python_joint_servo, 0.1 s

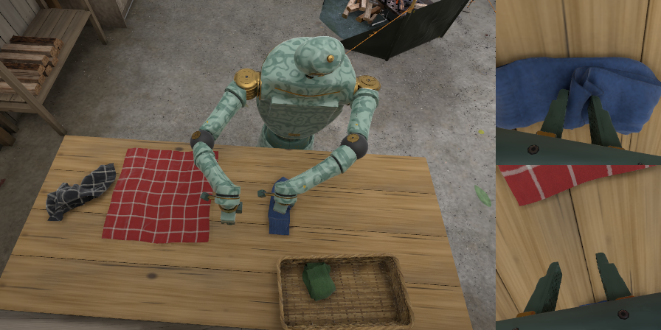R joints 97 33 -59 72 129 -143 -1, 646 -267 880, 0 0 -100, -100 -1 0, 44. L joints 117 -11 -112 53 152 -103 163, 554 -67 811, -20 5 -98, -93 30 20, 26. Torso joints 159. Base. Camera 978 -192 1900, -48 -2 -88, -6 100 1
right.servo_j([1.686, 0.584, -1.024, 1.262, 2.245, -2.495, -0.020])
right.gripper.move(0.044)
left.servo_j([2.035, -0.197, -1.953, 0.917, 2.657, -1.797, 2.838])
left.gripper.move(0.026)
torso.move(0.159)
base.move(0.000, 0.000, 0.000)

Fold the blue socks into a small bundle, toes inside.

left.servo_j([2.036, -0.201, -1.954, 0.901, 2.621, -1.766, 2.833])
